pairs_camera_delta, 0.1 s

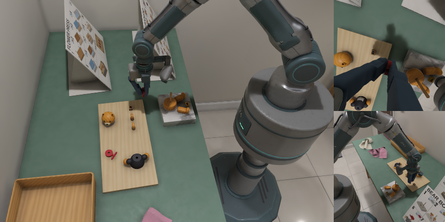R -95 -79 1185, -6 64 77, 98 -11 17, 7. Base. Camera 970, 5 -64 -77

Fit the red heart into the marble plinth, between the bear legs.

position x=+50 y=-28 z=-9 rotation rx=+0.1 ry=+0.8 rz=-0.1 grip=-6 | base forward=+0 left=+0 turn_left=+0.0
